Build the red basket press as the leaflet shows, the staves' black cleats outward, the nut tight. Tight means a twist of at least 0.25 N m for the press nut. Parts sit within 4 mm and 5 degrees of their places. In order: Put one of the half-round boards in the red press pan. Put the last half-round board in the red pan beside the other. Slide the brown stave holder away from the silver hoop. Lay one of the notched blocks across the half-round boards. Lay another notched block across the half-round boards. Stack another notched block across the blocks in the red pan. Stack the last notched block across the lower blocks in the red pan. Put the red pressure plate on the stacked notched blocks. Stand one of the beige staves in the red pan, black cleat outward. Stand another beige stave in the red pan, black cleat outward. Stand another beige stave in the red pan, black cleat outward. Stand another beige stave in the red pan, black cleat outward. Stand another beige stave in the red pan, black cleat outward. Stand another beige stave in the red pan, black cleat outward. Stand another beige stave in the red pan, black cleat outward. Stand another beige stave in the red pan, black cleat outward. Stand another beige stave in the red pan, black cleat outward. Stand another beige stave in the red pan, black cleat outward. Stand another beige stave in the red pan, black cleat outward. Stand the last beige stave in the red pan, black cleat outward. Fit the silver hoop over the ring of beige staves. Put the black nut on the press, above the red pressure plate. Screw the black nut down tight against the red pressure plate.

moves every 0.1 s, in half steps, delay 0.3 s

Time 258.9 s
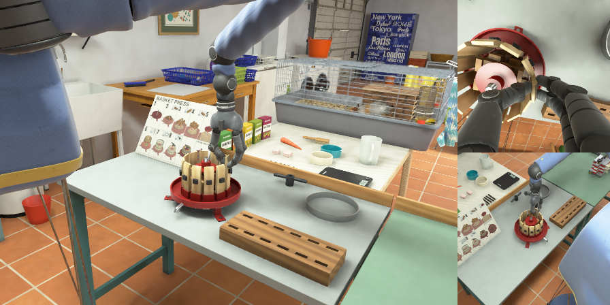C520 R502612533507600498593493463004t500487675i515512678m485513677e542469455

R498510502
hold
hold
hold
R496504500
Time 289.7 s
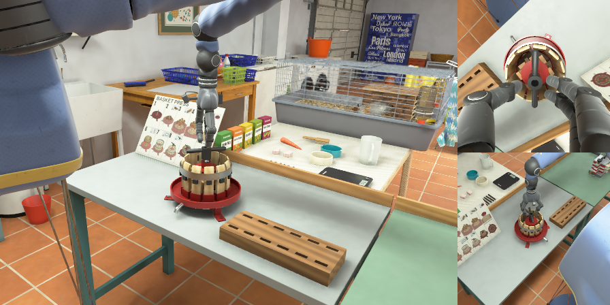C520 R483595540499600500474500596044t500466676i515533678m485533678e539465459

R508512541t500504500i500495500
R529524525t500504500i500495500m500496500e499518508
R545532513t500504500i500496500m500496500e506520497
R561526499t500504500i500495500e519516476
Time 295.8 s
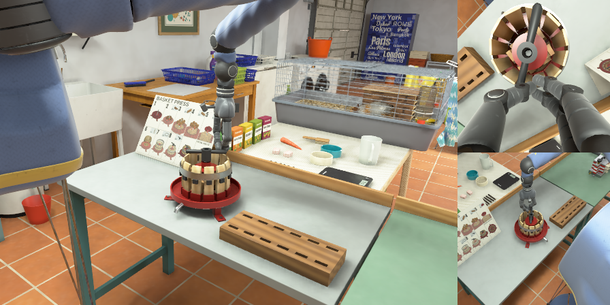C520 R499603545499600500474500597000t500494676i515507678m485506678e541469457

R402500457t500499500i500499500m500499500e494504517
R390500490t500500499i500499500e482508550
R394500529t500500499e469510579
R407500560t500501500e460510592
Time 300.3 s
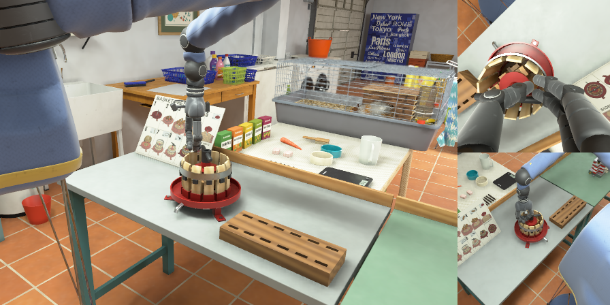C520 R472604549499600500474500597004t500485676i515511678m485512678e532470473

R483402488i500503500m500502500e497440475
R474408481e495442475
R465414472e492446477
R458426465t500501500m500499500e494454479
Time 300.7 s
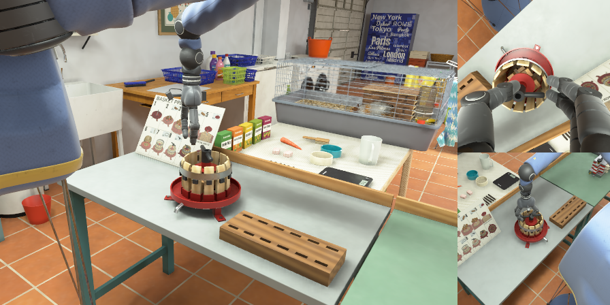C520 R469591545500600500474500597051t500462676i515534678m485536678e532460469

R458442465e496464483
R461458470e495474489
R472476479
R483488488
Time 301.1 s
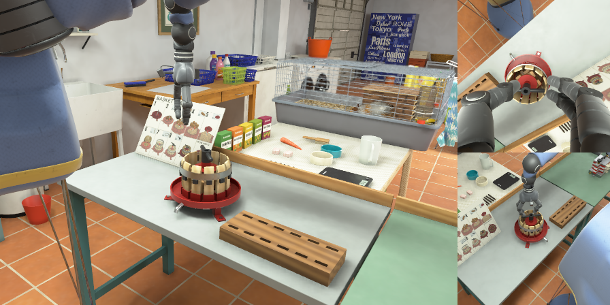C520 R463573540500600500474500596051t500462677i515535678m485537678e531448464

hold
R494498499
R496498500500500500500
hold
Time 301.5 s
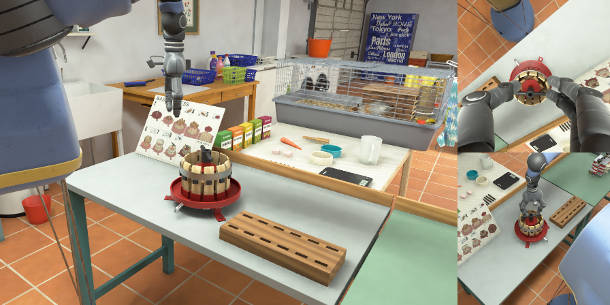C520 R458567534500600500474500596050t500463677i515535678m485536678e530444463

hold
hold
hold
hold
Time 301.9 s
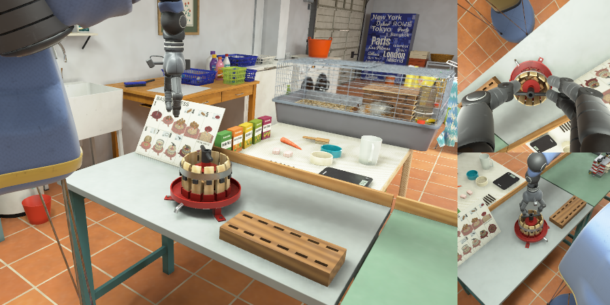C520 R457567534500600500474500596050t500463677i515535678m485536678e530444463

hold
hold
hold
hold
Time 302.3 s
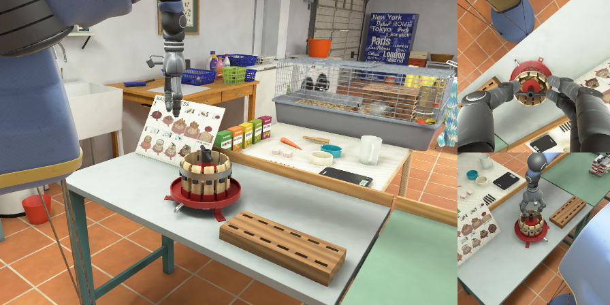C520 R457567534500600500474500596050t500463677i515535678m485536678e530444463

hold
hold
hold
hold
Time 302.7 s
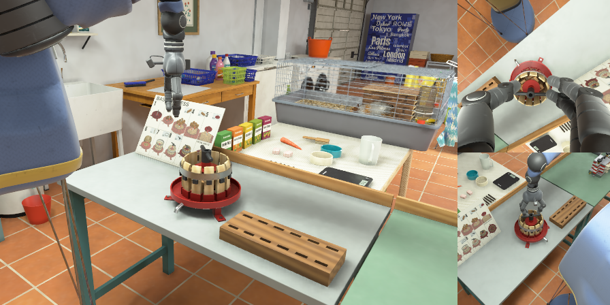C520 R457567534500600500474500596050t500463677i515535678m485536678e530444463

done
